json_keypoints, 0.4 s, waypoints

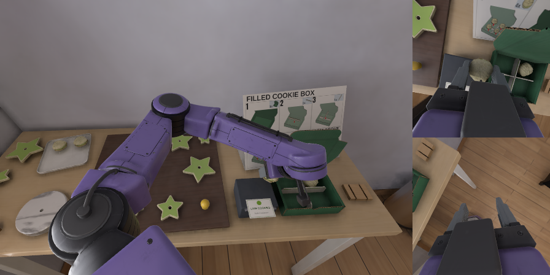R 475 -292 188, 47 0 -88, 0 -100 0, 66. L 518 180 135, 28 38 -88, 79 -61 -1, 53. Base. Head 46 45. Camera 106 58 668, 49 51 -71, 72 -69 0
{"right": {"points": [418.5, -291.9, 293.2, 475.5, -249.3, 187.5, 475.2, -334.9, 187.6]}, "left": {"points": [483.6, 134.7, 240.1, 546.6, 158.3, 134.3, 488.8, 202.4, 134.7]}, "base": [0.0, 0.0, 0.000], "head": [0.803, 0.787]}

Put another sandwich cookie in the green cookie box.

{"right": {"points": [418.8, -291.7, 292.7, 475.7, -249.0, 187.0, 475.4, -334.6, 187.0]}, "left": {"points": [557.7, 78.9, 210.9, 621.9, 98.5, 105.3, 568.6, 144.9, 105.2]}, "head": [0.801, 0.786]}
